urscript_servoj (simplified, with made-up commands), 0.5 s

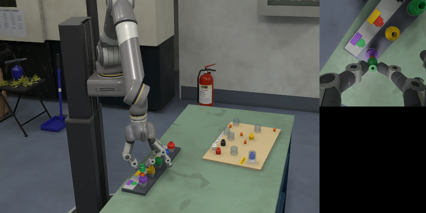R joints 65 41 -3 100 -6 45 -107, 283 -513 929, 2 1 -100, 92 40 3, 14, tips 0 -20 175, 30 96 176, 0 18 177, -30 96 176. Torso joints 836. Base. Camera 561 -1900 1718, -14 92 -37, 99 13 -3
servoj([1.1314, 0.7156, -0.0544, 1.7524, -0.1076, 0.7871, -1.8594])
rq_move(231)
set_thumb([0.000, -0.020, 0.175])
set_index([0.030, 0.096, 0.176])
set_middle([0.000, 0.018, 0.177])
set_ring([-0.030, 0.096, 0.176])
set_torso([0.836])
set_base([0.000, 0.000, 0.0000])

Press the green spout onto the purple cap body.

servoj([1.1376, 0.7724, -0.0467, 1.7459, -0.0895, 0.7265, -1.8452])
rq_move(254)
set_thumb([0.000, 0.004, 0.165])
set_middle([0.000, -0.016, 0.160])
set_ring([-0.030, 0.095, 0.176])
set_base([0.000, 0.000, -0.0003])
